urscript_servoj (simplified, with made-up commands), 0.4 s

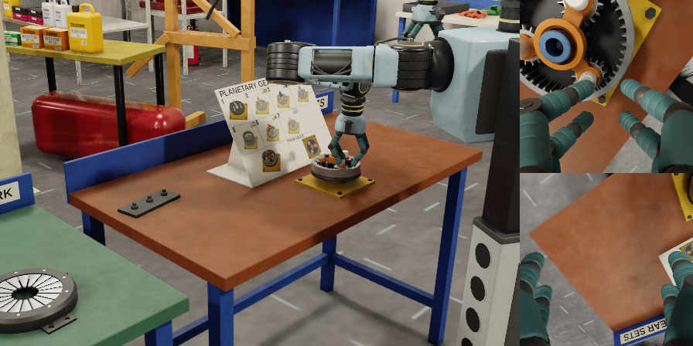R joints 114 11 -103 55 -66 97 132, 561 -80 365, 0 0 -100, 0 100 0, 112, tips 19 -66 131, 19 66 131, -19 66 131, -19 -66 131. L joints 88 63 -109 124 76 -73 119, 379 225 102, 3 1 -100, -56 -83 -2, 23, tips 19 21 131, 19 -19 128, -19 -21 131, -19 21 131. Torso joints 741. Base. Camera -1177 924 723, 89 -25 -37, -27 -96 1
right: servoj([1.9920, 0.1967, -1.7983, 0.9561, -1.1552, 1.6982, 2.3101])
right: rq_move(0)
right: set_thumb([0.019, -0.066, 0.131])
right: set_index([0.019, 0.066, 0.131])
right: set_middle([-0.019, 0.066, 0.131])
right: set_ring([-0.019, -0.066, 0.131])
left: servoj([1.5368, 1.1027, -1.9021, 2.1653, 1.3217, -1.2781, 2.0831])
left: rq_move(202)
left: set_thumb([0.019, 0.021, 0.131])
left: set_index([0.019, -0.019, 0.128])
left: set_middle([-0.019, -0.021, 0.131])
left: set_ring([-0.019, 0.021, 0.131])
set_torso([0.741])
set_base([0.000, 0.000, 0.0000])

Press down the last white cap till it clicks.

right: servoj([1.9870, 0.1853, -1.7994, 0.9322, -1.1558, 1.7023, 2.2981])
left: servoj([1.5550, 1.0910, -1.9191, 2.1470, 1.3588, -1.2747, 2.0635])
left: rq_move(191)
left: set_index([0.019, -0.024, 0.133])
set_base([0.000, 0.000, 0.0001])
